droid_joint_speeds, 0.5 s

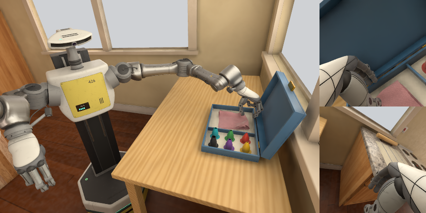R joints 76 75 -50 112 -107 83 -125, 589 -237 172, 0 0 -100, 100 0 0, 36, tips 14 24 134, 25 77 135, 7 77 135, -11 43 72. L joints 42 79 -37 86 56 -69 55, 675 650 63, 0 0 -100, -81 -59 0, 38, tips 14 -25 134, 26 -77 135, 7 -80 136, -11 -43 71. Torso joints 598. Base. Camera 1097 -106 601, -75 43 -51, 54 84 -9

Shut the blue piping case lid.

[0.00, -0.01, 0.01, 0.00, 0.00, 0.01, 0.00, 0.65, 0.000, 0.000, 0.000, 0.000, 0.000, 0.000, 0.000, 0.000, 0.000, 0.000, 0.000, 0.000, 0.33, 0.11, 0.04, 0.05, 0.23, -0.29, -0.22, 0.65, 0.000, 0.000, 0.000, 0.000, 0.000, 0.000, -0.002, 0.008, 0.000, 0.000, 0.000, 0.000, -0.001, 0.000, 0.000, 0.000]
